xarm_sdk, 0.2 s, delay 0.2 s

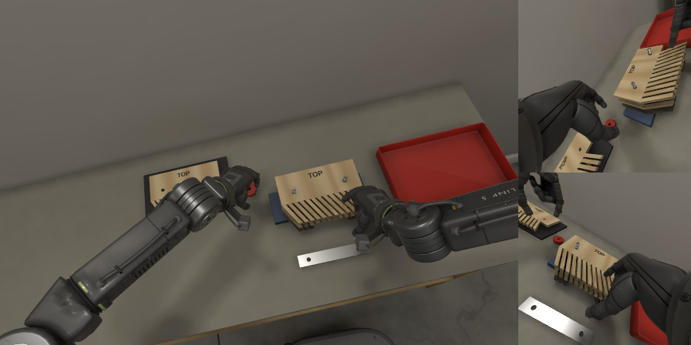R 449 -44 133, 0 26 -97, 100 1 0, 43, tips 13 1 105, 13 76 107, 5 36 63, -8 33 55, -18 33 50. L 533 152 145, -4 -12 -99, -84 54 -3, 25, tips 13 -13 105, 13 -65 105, 5 -36 62, -8 -34 56, -18 -33 50. Base. Camera 253 107 814, 44 3 -90, -17 -98 -11
right.set_servo_cartesian([448.9, -43.6, 133.1, 180.0, -15.0, 90.4])
right.set_gripper_position(449)
right.move_thumb(13.1, 0.8, 104.9)
right.move_index(12.6, 75.5, 107.4)
right.move_middle(5.3, 36.5, 62.8)
right.move_ring(-8.3, 33.3, 55.5)
right.move_little(-18.1, 33.2, 49.6)
left.set_servo_cartesian([533.3, 151.9, 145.3, -178.0, -7.0, -123.1])
left.set_gripper_position(263)
left.move_thumb(12.6, -13.2, 104.6)
left.move_index(12.7, -65.2, 105.4)
left.move_middle(5.4, -36.3, 62.2)
left.move_ring(-8.4, -33.6, 55.7)
left.move_little(-18.1, -32.9, 49.9)
base.move(0.0, 0.0, 0.0)

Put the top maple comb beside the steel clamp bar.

right.set_servo_cartesian([521.3, -98.0, 133.4, 179.5, -23.1, 90.5])
right.set_gripper_position(368)
right.move_thumb(12.5, 6.6, 104.5)
right.move_index(12.7, 69.2, 105.4)
right.move_middle(5.3, 36.5, 63.0)
right.move_ring(-8.3, 34.2, 55.5)
right.move_little(-17.9, 33.2, 49.6)
left.set_servo_cartesian([541.9, 122.5, 135.9, -177.6, -18.4, -105.2])
left.set_gripper_position(279)
left.move_thumb(12.5, -11.3, 104.6)
left.move_index(12.6, -66.7, 104.5)
left.move_middle(5.4, -36.4, 62.3)
left.move_little(-17.4, -32.9, 49.5)
base.move(0.0, -0.1, 0.0)
